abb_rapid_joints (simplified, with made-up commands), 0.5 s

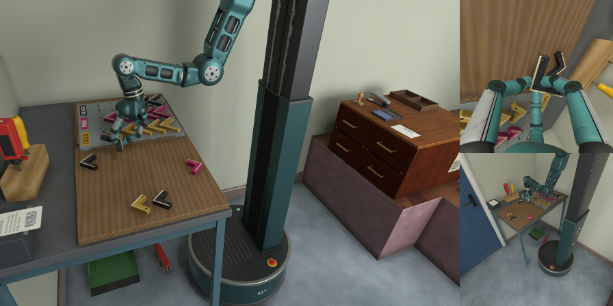R joints 0 15 89 10 -115 16, 514 15 947, 47 -1 -88, 85 -27 46, 16, tips 0 -16 151, 14 8 152, -14 8 151. Torso joints 838. Base. Camera 559 945 1487, -37 -75 -55, -91 40 6
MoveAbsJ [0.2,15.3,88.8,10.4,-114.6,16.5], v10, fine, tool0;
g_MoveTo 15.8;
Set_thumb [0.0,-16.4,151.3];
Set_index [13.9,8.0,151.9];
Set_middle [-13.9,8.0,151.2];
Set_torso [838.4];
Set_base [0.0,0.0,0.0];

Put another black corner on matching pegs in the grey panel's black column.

MoveAbsJ [7.6,21.7,79.6,-28.3,-114.0,-49.7], v400, fine, tool0;
g_MoveTo 1.3;
Set_thumb [0.0,0.2,142.5];
Set_index [-9.9,-5.8,136.1];
Set_middle [7.8,-3.8,137.4];
